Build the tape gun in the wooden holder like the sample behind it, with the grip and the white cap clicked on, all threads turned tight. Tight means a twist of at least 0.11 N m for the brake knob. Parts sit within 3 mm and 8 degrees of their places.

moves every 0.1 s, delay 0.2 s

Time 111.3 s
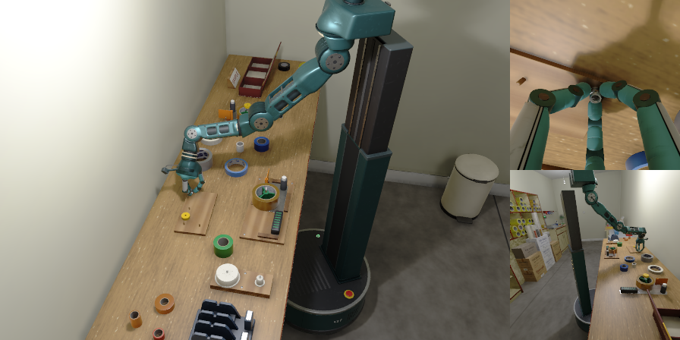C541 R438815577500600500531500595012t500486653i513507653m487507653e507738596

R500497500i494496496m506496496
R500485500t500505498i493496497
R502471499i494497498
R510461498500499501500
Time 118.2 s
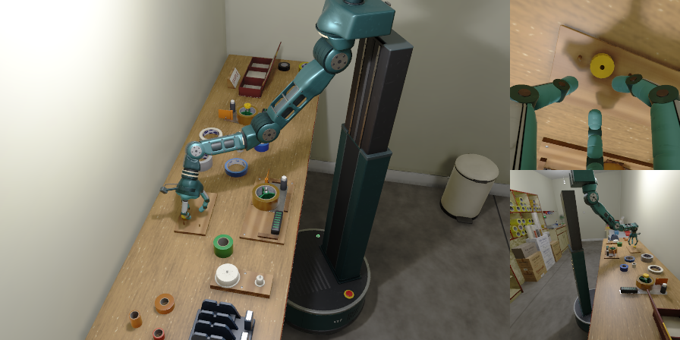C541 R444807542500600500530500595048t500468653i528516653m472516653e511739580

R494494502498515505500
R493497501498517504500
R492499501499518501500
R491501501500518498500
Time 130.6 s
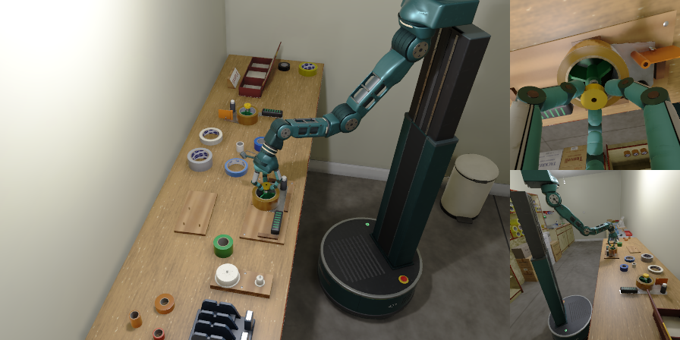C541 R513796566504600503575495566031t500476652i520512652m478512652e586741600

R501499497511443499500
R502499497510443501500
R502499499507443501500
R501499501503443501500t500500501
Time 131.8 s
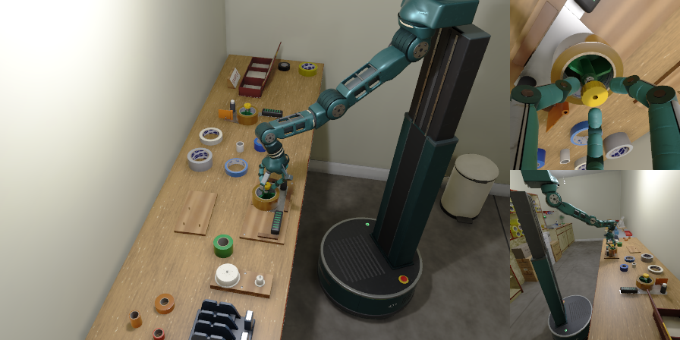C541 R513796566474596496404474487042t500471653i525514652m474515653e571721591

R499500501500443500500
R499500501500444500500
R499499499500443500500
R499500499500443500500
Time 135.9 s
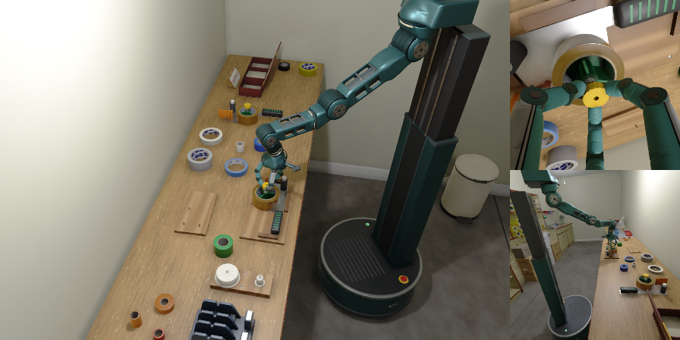C541 R514796566477597488415474454026t500479652i518511651m482510652e571720590

R499499498500557500500
R498499498500558501500
R498499498500557501500
R497499499499557501500i487491493m514491492
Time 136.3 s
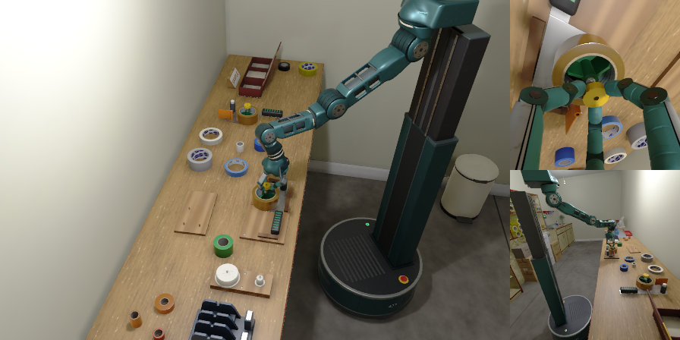C541 R514796565476597510409474533026t500479652i518511651m482510652e571721591

R497499500499557501500i487491493m514491492
R497499500500557501500i487491493m514491492
R498499501500557500500i487491493m514491492
R497499501500556500500i487491493m514491492
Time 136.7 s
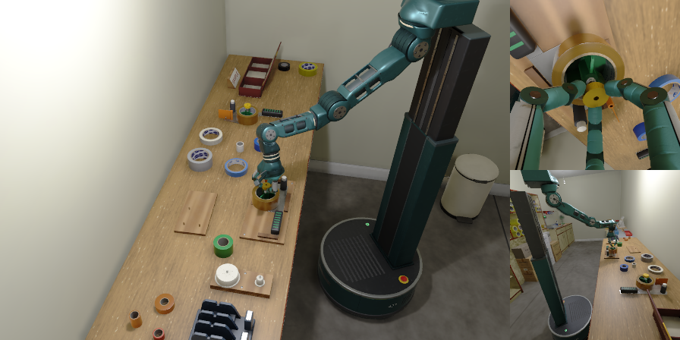C541 R514796565494597525476474593026t500479652i518511651m482511652e573725593

R498499502500556501500i487491493m514491492
R498499502501556501500i487491493m514490492
R499500502501553500500i487490493m514490492
R499499501500534500500i487490493m514490492
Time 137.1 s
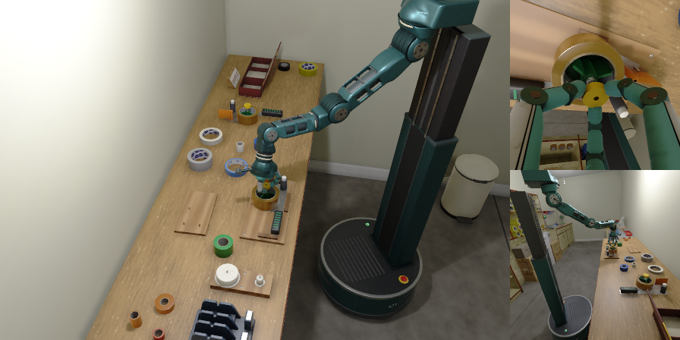C541 R513796565512597523545474585026t500479652i518511651m482511652e574726593

Ri487490493m514490492
Rt500511495i489492494m512492493
Rt500509496i491492495m510493494
Rt500508497i492494496m509494496
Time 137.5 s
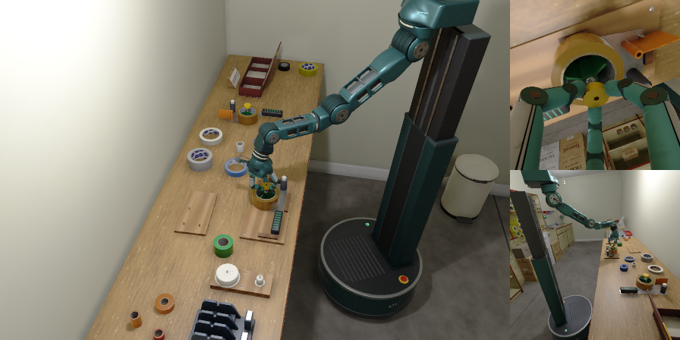C541 R513796565522597514581474552026t500479652i518511652m482511652e575727593

Rt500503499i497498499m503498499
Rt500499500i501500500m500500501
Rt500499500m499500500
R500500500500496500500t500498500i501501500m499501500
R501500500500477500500t500498500i502501500m498501499
R502500499500456500500t500495500i505503500m496503499
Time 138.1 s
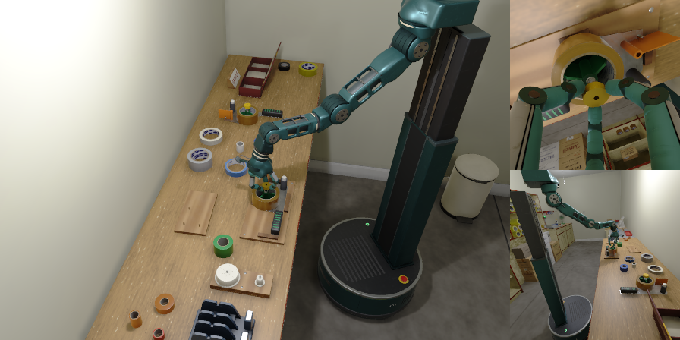C541 R513796565522597514581474553030t500477653i520512652m480512653e575727593

R502500499500445500500t500495500m495503499
R502500499500443500500m496502500
R502500500500443500500
R502500500500443499500t500499500
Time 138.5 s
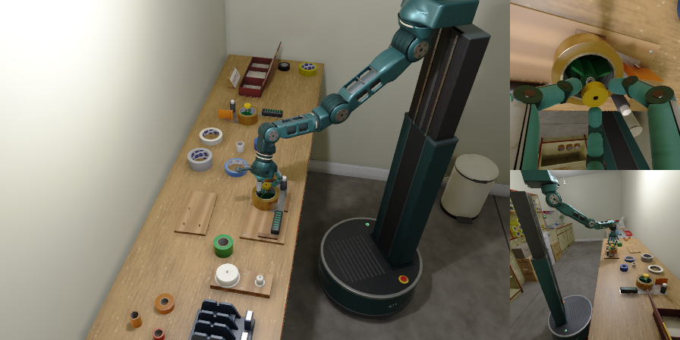C541 R513796565508597525532474591039t500472653i524514652m476514652e574727593

R502500501500443499500
R501500501500443500500
R501500501500443500500
R501500501500443500500
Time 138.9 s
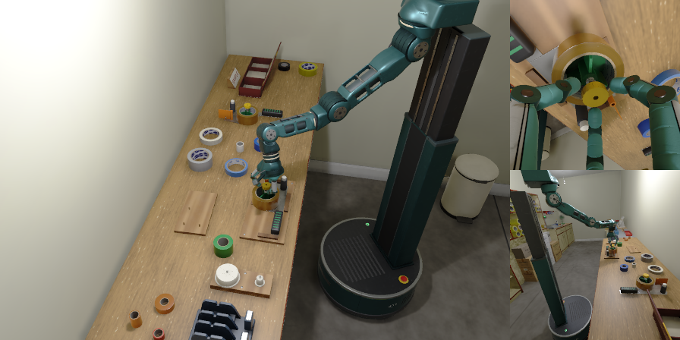C541 R514796565487596523453474584042t500471653i525514652m475515652e573724592

R501499502500443499500
R500499502500443499500
R500500501500444500500
R500500501500443500500
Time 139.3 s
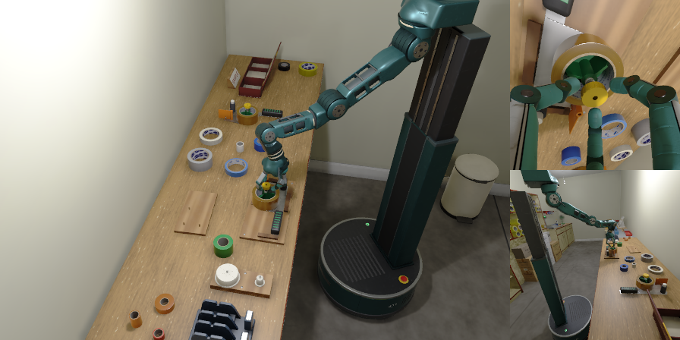C541 R514796565475597505405474519042t500471653i525515652m475515652e571721591

R500500501500443500500
R499499501500443500500
R500500501501443500500
R499500500501443500500
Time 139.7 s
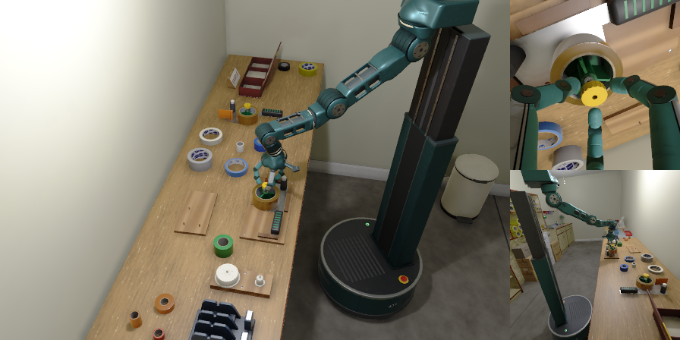C541 R513796566481596482430474434042t500471653i525515652m475515652e571720591

R499500500500443500500
R499500500500443500500
R499500500500443500500
R498500499500443500500
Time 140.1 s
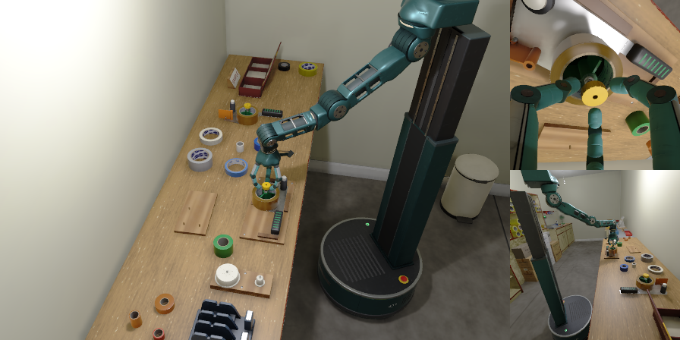C541 R513796566501596474503474404042t500471653i525515652m475515652e572723591

R498500499500444500500
R499500498500444500500
R500500498500443501500
R500500498500443501500
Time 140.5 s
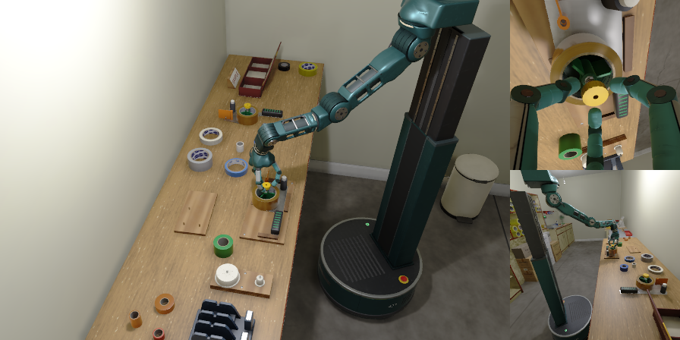C541 R513796565519596481568473431042t500471653i525515652m475515652e573724591

R500500499500443500500
R499500499500447500500
R499500500500467501500
hold
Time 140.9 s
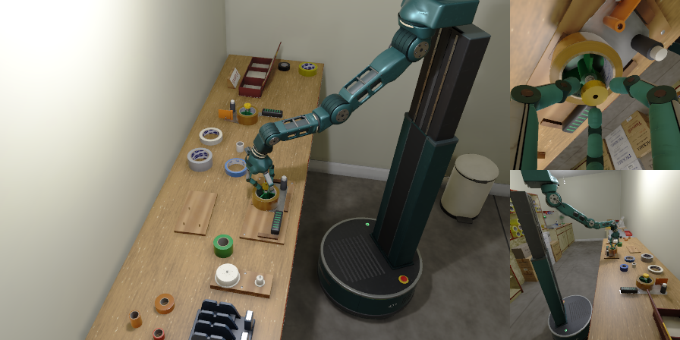C541 R513796565526596502596474506042t500471653i525515652m475515652e575727592

hold
hold
hold
Rt500503500i498499500m502499500
R500500500500499499500t500505500i493496500m507496500
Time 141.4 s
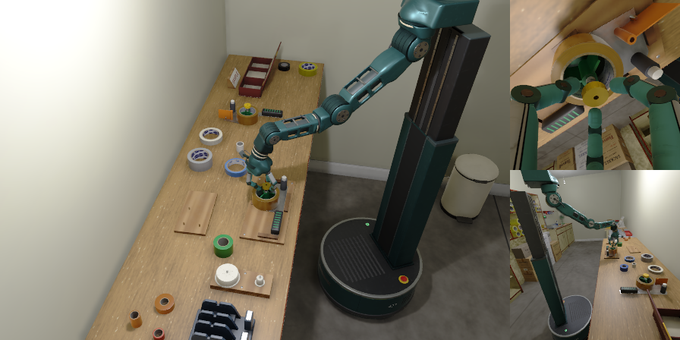C541 R513796565525597507594474524042t500471653i525515652m475515652e575727592

Rt500505500i492495500m508495500
R500500500500500500500t500505500i496498500m504498500
Rt500505500i501500500m504498500
R500500500500504500500t500502499i497498499m503498499
R500500501500524500500t500506497i490494496m509495496
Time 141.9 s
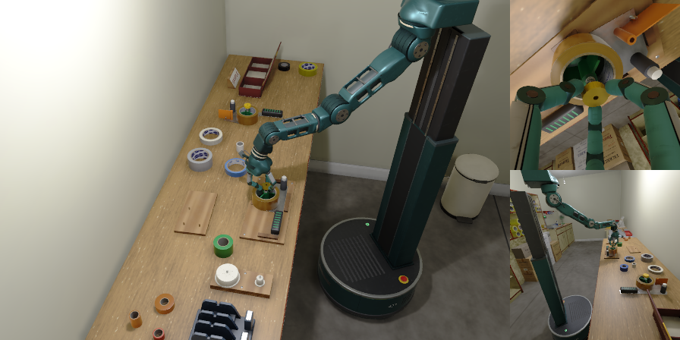C541 R513796565525596507593474524030t500476653i520512653m480511652e575727592

R501500502500545500500t500508496i486492494m512493494
R501500502500555500500
R501500501500557500500t500509496i487493494m513493494
R501500501500557500500t500510496i486492493m514492493
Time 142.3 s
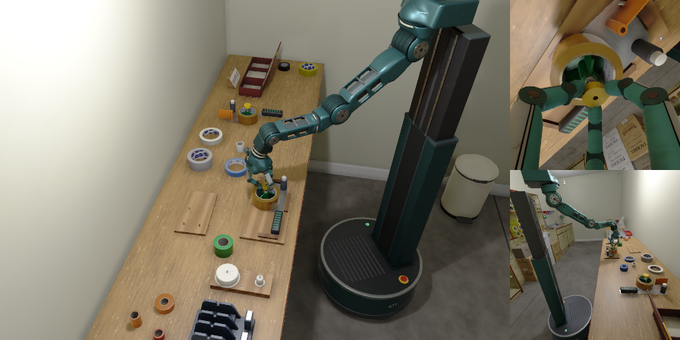C541 R513796566526596495595474481027t500478652i519511652m482511652e575727592

R502500501501557500500t500511495i484491492m516491492
R502500500501557500500
R502500500500556500500
R502500500500557500500
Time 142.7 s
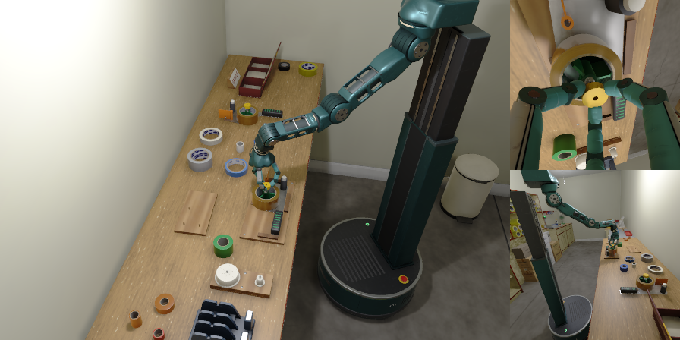C541 R513796566515597479556474422026t500478652i518511652m482510652e574725591

R502500499500557500500
R502500499500557500500
R501500499500557500500
R501500498500557500500
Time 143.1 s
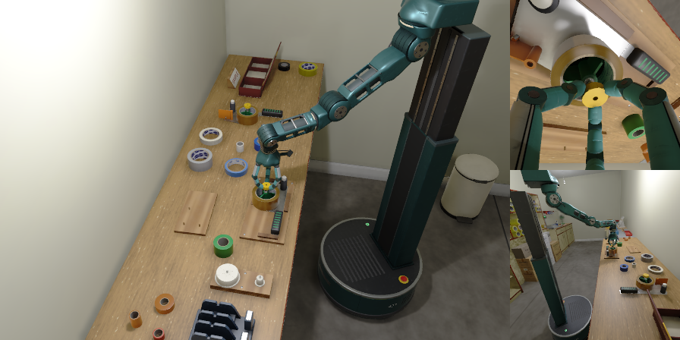C541 R514796566494597475479474406026t500478652i518510652m482510652e572722590

R501500498500557500500
R500500498499557500500
R500500498499557500500
R499500498500557500500
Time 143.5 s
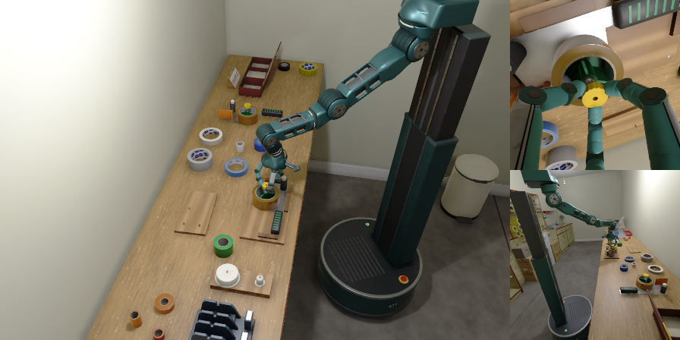C541 R514796565476597491411474463026t500478651i518510652m482510652e571720590

R499500498500556500500
R499500499500557500500
R499500499499557500500
R498500499499557500500
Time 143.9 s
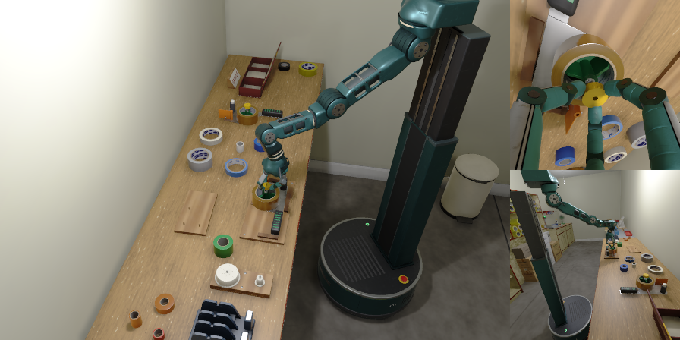C541 R514796565477596512413474543026t500478651i518510652m482510652e571721591

R498500500500557500500
R498500500500557501500
R498500500500556501500
R499500501500556500500
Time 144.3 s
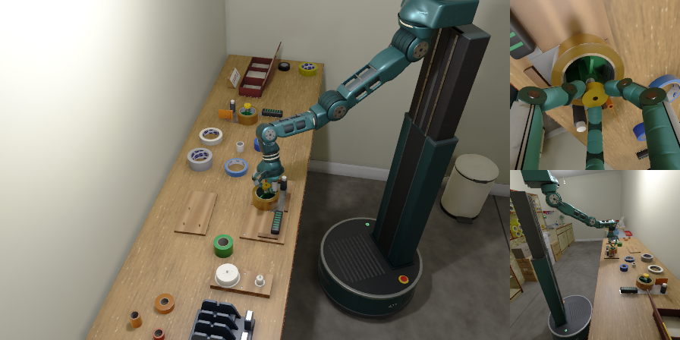C541 R513796565491597525466474590026t500478651i518510652m482510652e572723592

R499500501500557500500
R499500501500557500500
R499500501500553501500
R500500500500533501500
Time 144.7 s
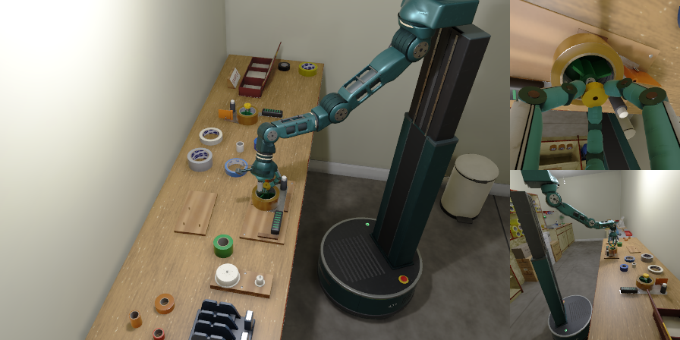C541 R513796565513596523545474585026t500478651i518510652m482510652e574726593

R500500500500512500500
Rt500508497i487493494m514492493
Rt500506498i489495495m511494494
Rt500505499i492496497m509495496
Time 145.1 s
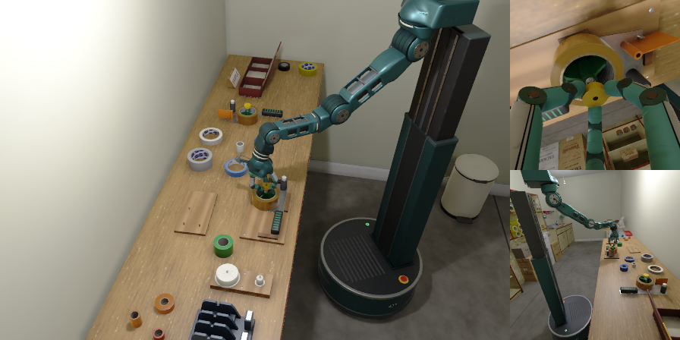C541 R513796565522597514581474552026t500478651i518510652m482510652e575727593

Rt500502499i497499499m503498499
Rt500500499i500500499m499500500
Rt500499500i501500500
R500500500500496500500t500498500i501501500m499501500
R501500499500476500500t500498500i502501500m498501500
R502500499500455500500t500495500i505503500m495503500
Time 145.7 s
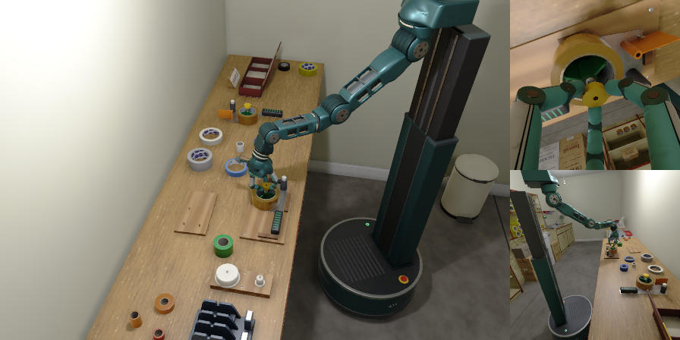C541 R513796565522597514581474552029t500477652i520511652m480511652e575727593

R502500499500445500500t500495500m495503500
R502500499500444500500
R501500500500443500500
R501500500500443500500
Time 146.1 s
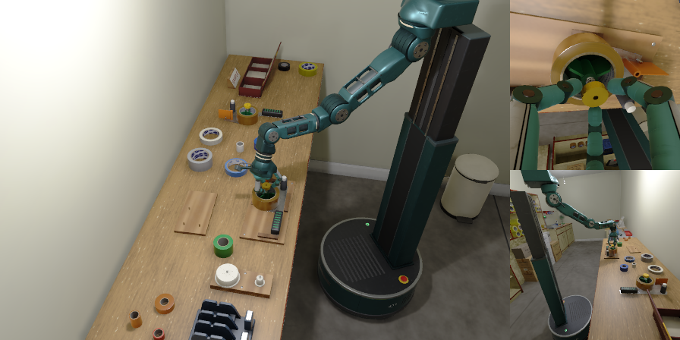C541 R514796565511596524541474587038t500472652i524514652m477514652e574727593

R501500501500443499500
R501499501500443499500
R501499501500443500500
R502500502500443500500
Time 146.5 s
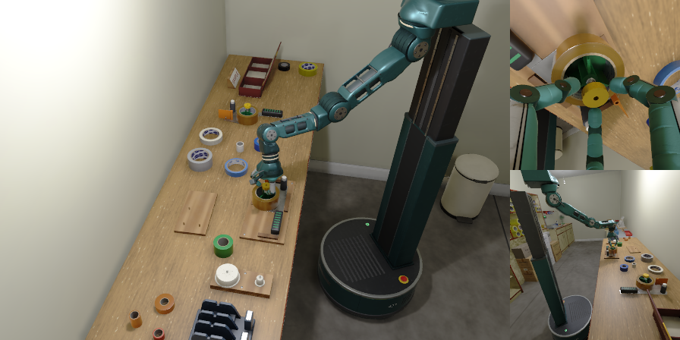C541 R514796565490596524462473588042t500471652i525514652m475515653e573724592

R501500502500443499500
R500500501500444499500
R500500501500444500500
R500499501500443500500
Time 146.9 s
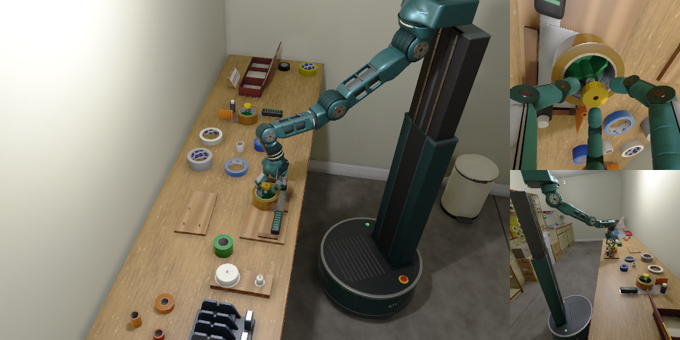C541 R514796566475597505405474519042t500471652i525514652m475515653e570720591

R500500501500443500500
R499499501500443500500
R500500501500443500500
R499500500500443500500
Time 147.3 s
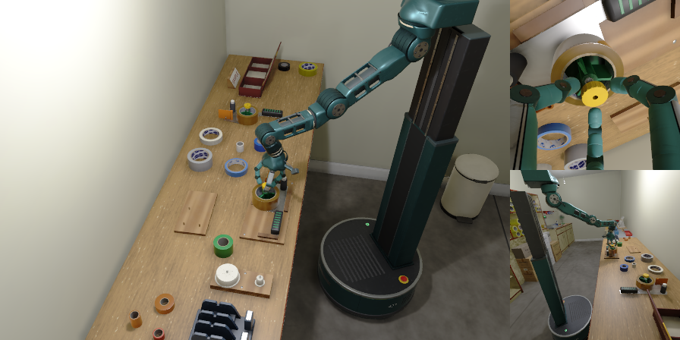C541 R513796566477596486417474450042t500471652i525514652m475515653e570720591

R499500500501443500500
R499500500501443500500
R499500499500443500500
R498500499500443500500
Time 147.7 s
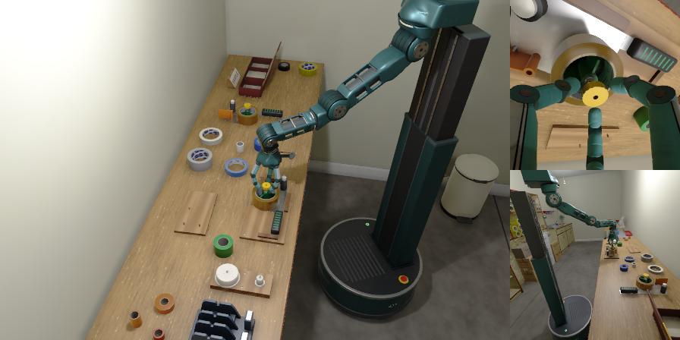C541 R513796566495597474483474405042t500471652i525514652m475515653e572722590

R499500499500444500500
R499500499500444500500
R499501499500443500500
R499500498500443501500
